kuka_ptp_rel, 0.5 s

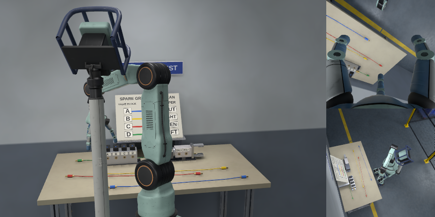R joints -40 -8 111 -7 70 -48, 274 213 295, 0 0 -100, 0 100 0, 142, tips 0 -82 147, 71 41 147, -71 41 147. Torso joints 233. Base. Camera -1212 220 804, 95 -20 -24, -21 -98 0

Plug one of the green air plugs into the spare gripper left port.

PTP_REL {A1 0.07, A2 0.13, A3 -0.11, A4 0.03, A5 0.01, A6 -0.08}
SET_base({forward 48.2, left 78.7, turn_left -0.07})
